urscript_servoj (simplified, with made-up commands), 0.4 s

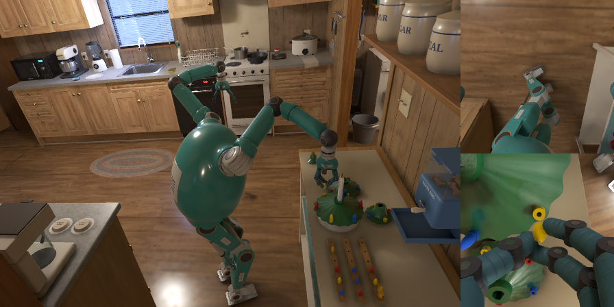R joints 144 -2 125 115 69 75 -33, 422 -354 138, 0 -1 -100, -76 65 0, 0, tips 0 -8 144, 12 13 147, -12 -3 142. L joints 76 146 -54 111 -52 93 -32, 237 525 270, 0 0 -100, 89 -46 0, 126, tips 0 75 145, 12 -74 147, -12 -74 147. Torso joints 435. Base. Camera -233 -1244 1000, 22 82 -53, 94 -32 -12
right: servoj([2.5199, -0.0333, 2.1801, 1.9989, 1.2000, 1.3028, -0.5823])
right: rq_move(255)
right: set_thumb([0.000, -0.008, 0.144])
right: set_index([0.012, 0.013, 0.147])
right: set_middle([-0.012, -0.003, 0.142])
left: servoj([1.3277, 2.5459, -0.9465, 1.9360, -0.9125, 1.6253, -0.5608])
left: rq_move(0)
left: set_thumb([0.000, 0.075, 0.145])
left: set_index([0.012, -0.074, 0.147])
left: set_middle([-0.012, -0.074, 0.147])
set_torso([0.435])
set_base([0.000, 0.000, 0.0000])

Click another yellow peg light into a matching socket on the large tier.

right: servoj([2.4648, -0.0741, 2.2138, 2.0167, 1.2573, 1.2451, -0.5831])
right: set_thumb([0.000, 0.010, 0.134])
right: set_index([0.012, -0.012, 0.134])
right: set_middle([-0.012, -0.012, 0.137])
